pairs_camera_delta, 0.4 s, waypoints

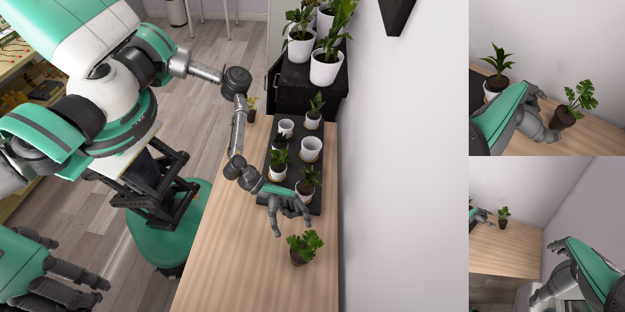R -234 161 352, 14 51 85, 84 38 -37, 96, tips 15 -12 123, 21 106 124, 4 106 125, -13 107 122, -28 104 102. L 156 190 642, 27 96 -10, -96 26 -12, 48, tips 15 -3 125, 14 -90 126, 7 -44 74, -10 -40 66, -21 -39 60. Camera 723, -7 -61 -79

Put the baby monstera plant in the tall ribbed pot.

R: position x=+0 y=+1 z=+0 | L: position x=+16 y=+50 z=-19 grip=+1 thumb thumb_x=+0 thumb_y=+1 thumb_z=+0 index index_x=+0 index_y=+0 index_z=+0 middle middle_x=+0 middle_y=+0 middle_z=+0 ring ring_x=+0 ring_y=+0 ring_z=+0 little little_x=+0 little_y=+0 little_z=+0
